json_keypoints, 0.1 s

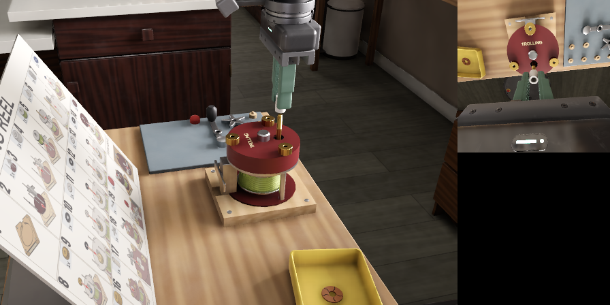R 545 112 178, 1 0 -100, 42 -91 0, 15. Camera 480 811 515, 17 -83 -53, -98 -21 1
{"arm": {"points": [544.8, 111.8, 298.4, 538.2, 127.6, 178.4, 552.7, 96.1, 178.5]}}

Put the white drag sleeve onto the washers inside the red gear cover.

{"arm": {"points": [545.3, 111.6, 292.6, 541.7, 120.6, 172.6, 550.1, 102.5, 172.7]}}
